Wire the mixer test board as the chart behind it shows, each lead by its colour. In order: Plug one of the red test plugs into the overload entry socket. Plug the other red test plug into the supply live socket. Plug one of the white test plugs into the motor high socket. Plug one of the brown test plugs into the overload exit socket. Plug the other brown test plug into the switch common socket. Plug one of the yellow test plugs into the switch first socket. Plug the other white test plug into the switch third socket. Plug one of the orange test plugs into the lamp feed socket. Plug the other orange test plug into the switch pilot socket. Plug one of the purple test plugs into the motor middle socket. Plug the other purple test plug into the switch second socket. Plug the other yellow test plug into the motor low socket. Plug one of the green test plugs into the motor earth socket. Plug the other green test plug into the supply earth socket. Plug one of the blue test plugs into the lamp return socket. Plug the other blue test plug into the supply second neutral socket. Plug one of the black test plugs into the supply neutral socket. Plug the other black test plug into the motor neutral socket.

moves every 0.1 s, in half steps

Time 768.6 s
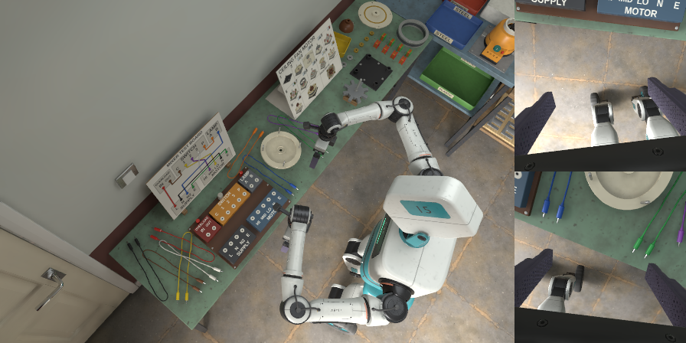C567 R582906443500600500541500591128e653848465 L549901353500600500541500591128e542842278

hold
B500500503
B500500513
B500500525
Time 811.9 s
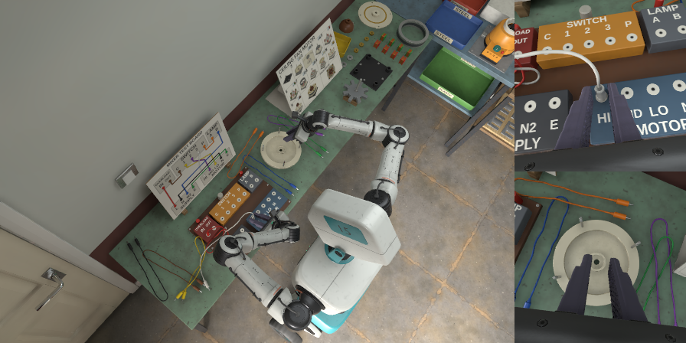C567 R550917468462591517541500591024e649858438 L513942382447572544564500577023e488856327

hold
hold
L502496499
L507488492
L516470485500498503500
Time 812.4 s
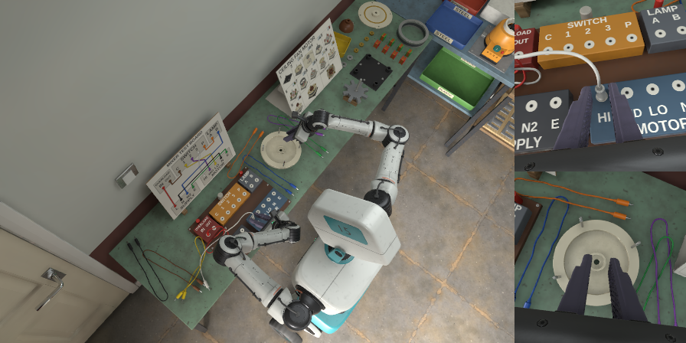C567 R550917468462591517541500591024e649858438 L514940381447572544564500577023e488856327

L530442473
L530422463496500495500e489456493
Re498500501 L499412457492500483500e457434453
L464422449484498474500
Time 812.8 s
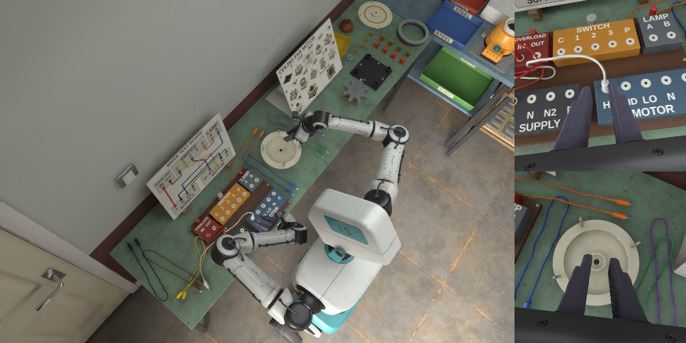C567 R550917468462591517541500591024e649857438 L518925374450576542563499577023e485847323

L436452433481498467500
L420478420478496464500
L417494416476496460500
L417498416475496459500e472490332
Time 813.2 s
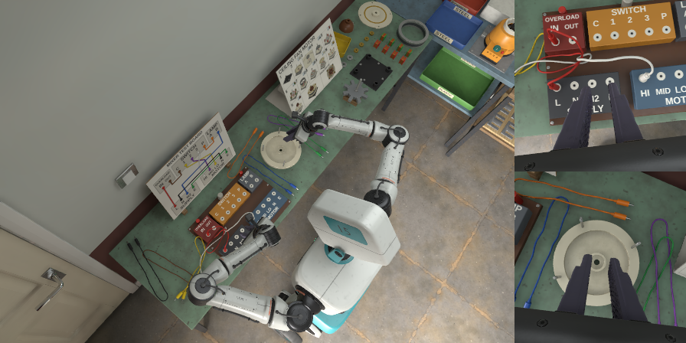C567 R550916468462591517541500591024e649858438 L502918358472592527561495579023e468840288

L414500415475496459500e493494354
L414500415472496459500
L414500415470496457500
L415500417470496457500
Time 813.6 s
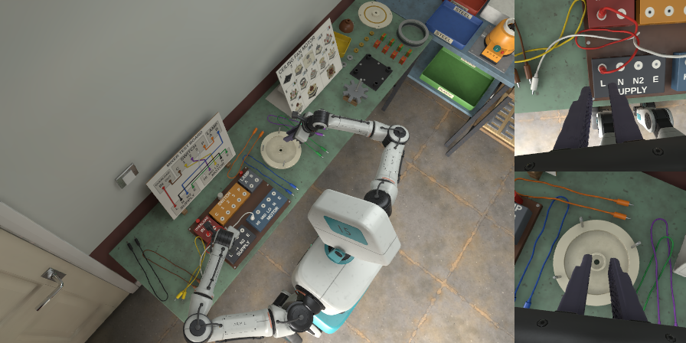C567 R550917468462591517541500591024e649857438 L482918339503600507556493583023e468841261

L417500416470498460500
L418506414470498463500
L418518417470498463500
L425536427470498465500e491524553
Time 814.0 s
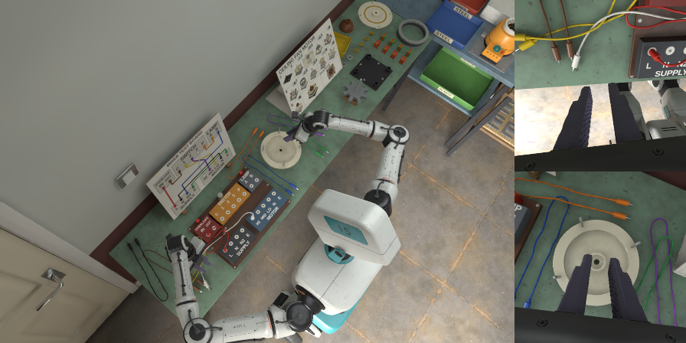C567 R550917468462591518541500591024e649857438 L464919321534593486552494585023e468845261

L444556443475498472500e492532566
L458572457477500478500
L471580470479500481500
L482582484482502484500
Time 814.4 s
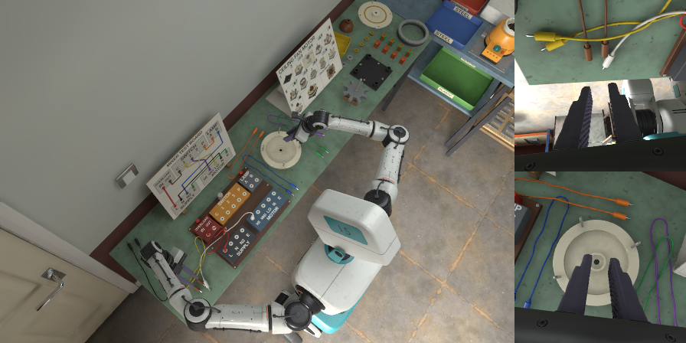C567 R550917468462591518541500591024e649857438 L454933311552581472549498587023e467855277

L491568492488502492500
L497544497
L499522498
hold
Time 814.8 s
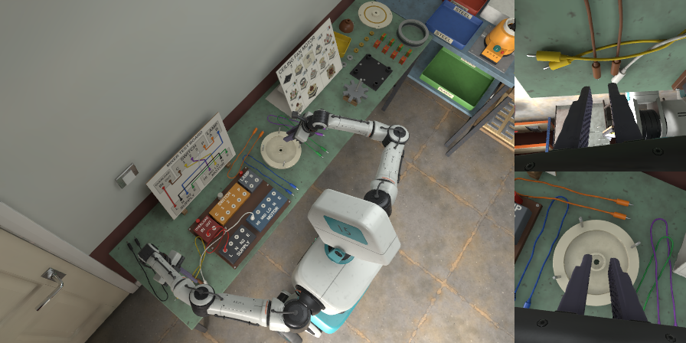C567 R550917468462591518541500591024e649857438 L452943310556577468550500587023e469864287

hold
hold
L502512496500504500500
L507524492499508498500
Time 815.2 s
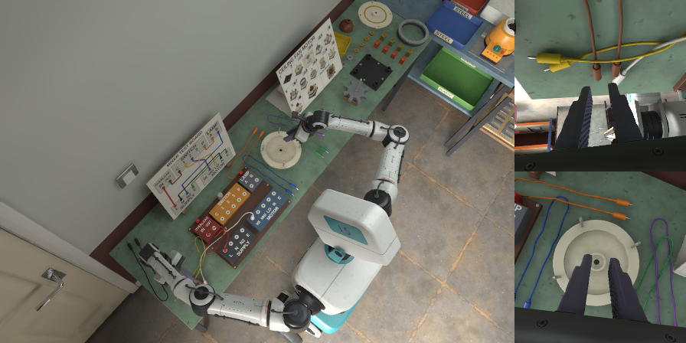C567 R550917468462591517541500591024e649857438 L452944309555577467551500586023e469864287

L509538492499508498500
L506544495500506500500
L503538497
L502526499
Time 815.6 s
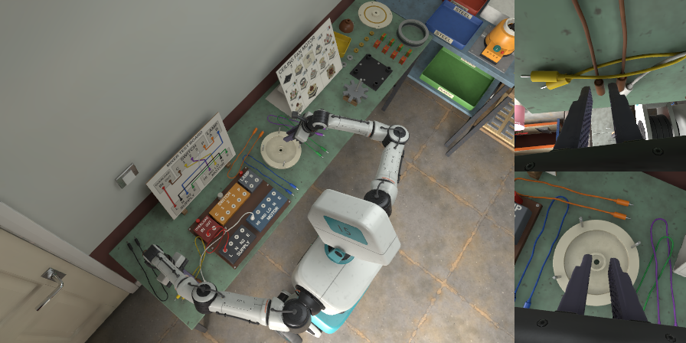C567 R550917468462591517541500591024e649857438 L454953308554576465555500584023e471870290

L502514499
L500508500
hold
hold
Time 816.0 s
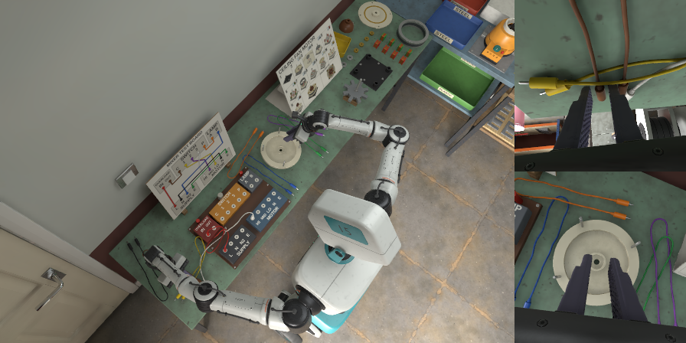C567 R550917468462591518541500591024e649857438 L454954308554576465555500584023e472871291

hold
L500504500500500500477
hold
hold
hold
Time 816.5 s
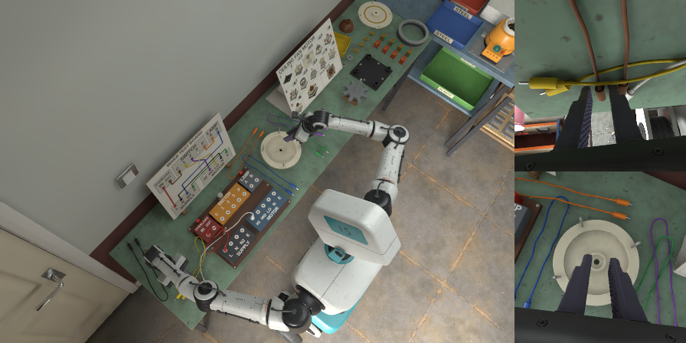C567 R550917468462591517541500591024e649857438 L454954308554576465555500584016e472871291

hold
hold
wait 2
L497496503
L492484506503500503500
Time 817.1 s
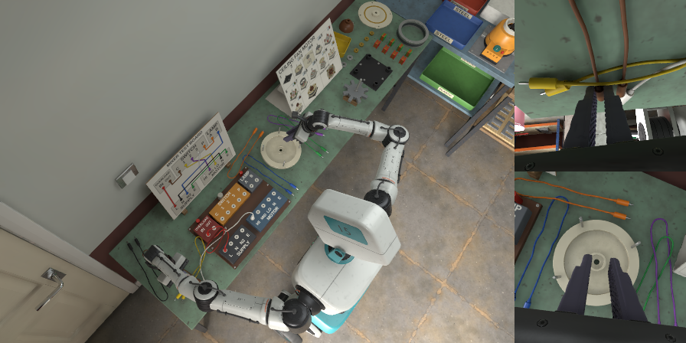C567 R550917468462591517541500591024e649857438 L454954309554577465555500584011e472871291

L486458514509502511500e478448456
L480436524516502520500e470422431
L475418530523500528500
L472406535530500535500
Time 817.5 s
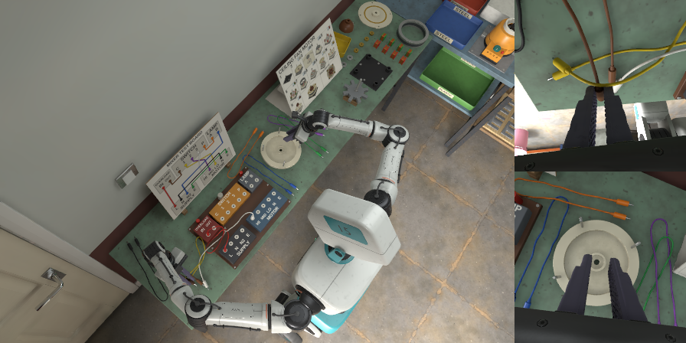C567 R550917468462591517541500591024e649857438 L449939314538589476556499583011e467856278

L472398545535502541500
L478394556538502547500
L495406573539504551500
L520428592540504553500e516464441
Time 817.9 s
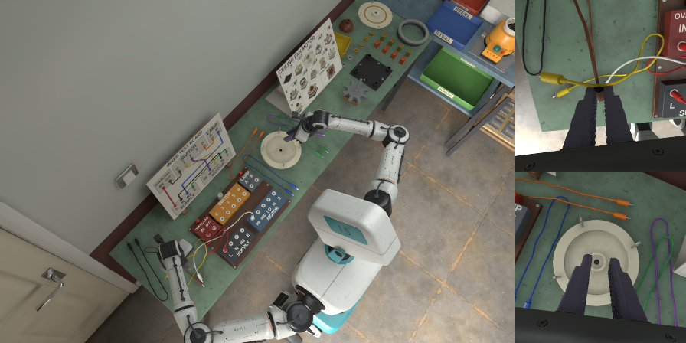C567 R550917468462591517541500591024e649857438 L446918328502600504558496581011e468843257

L542458603540504553500
L559482604538504554500
L567494605537504552500
L569500604536504551500
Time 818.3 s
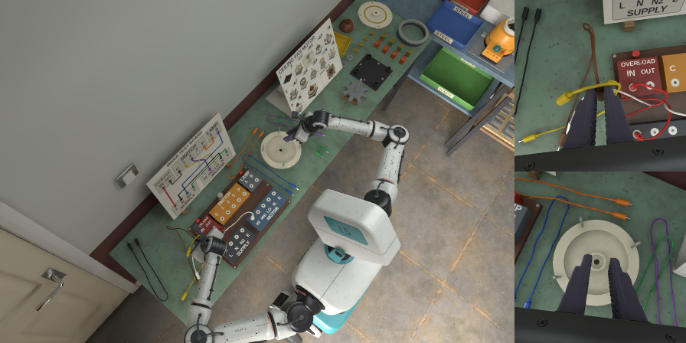C567 R550916468462591518541500591024e649858438 L458913351463588531562498578011e469841255

L566508601532504546500
L562518596531502542500e487544618
Re500494500 L549536576525502531500e496552606
L529554546516502520500e505556573
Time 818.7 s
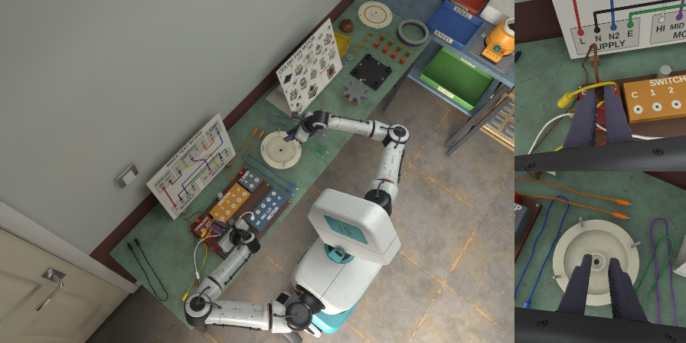C567 R550917468462591517541500591024e649857438 L471920369443567547564500577011e467850278

L509554518508500509500
L501536504
L498518501
hold
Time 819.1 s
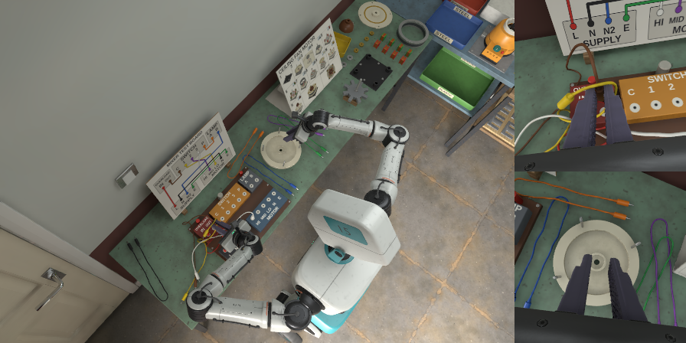C567 R550916468462591518541500591024e649857438 L472927370441564549564500577011e467857283

hold
hold
hold
L501516492499500498500
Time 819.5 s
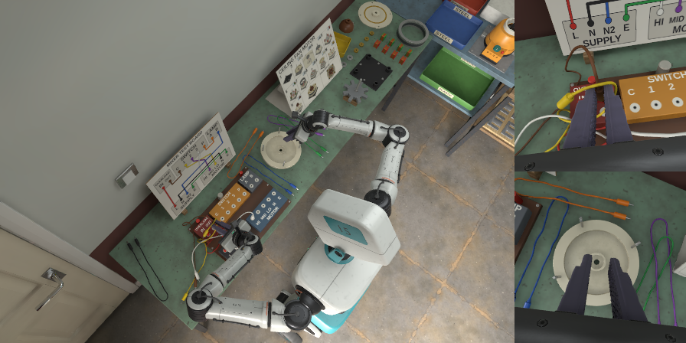C567 R550917468462591517541500591024e649857438 L472927370441565549564500577011e467857283

L500534484497500497500
L500542487
L499542496e505516509
L498534501e504514512
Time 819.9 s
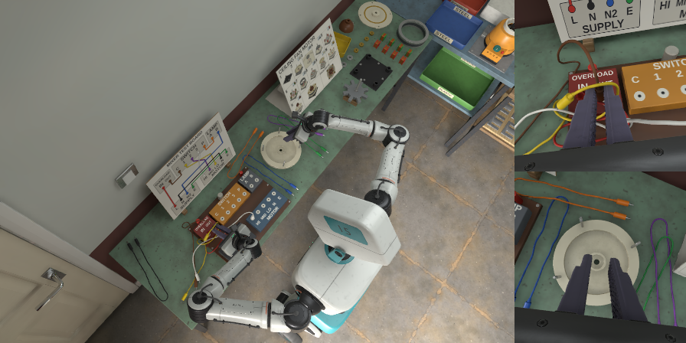C567 R550916468462591518541500591024e649857438 L472935368442565548564500577011e468860282

L499524506
L496512508
L496504511
hold
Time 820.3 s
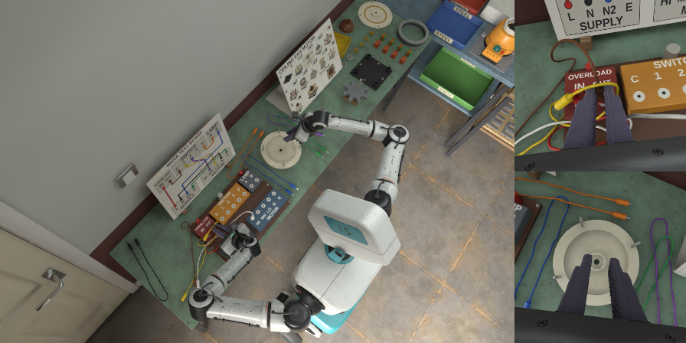C567 R550917468462591518541500591024e649857438 L471938370442566548563500577012e468862284

L501502504
L500504503
L500508500
L500512500
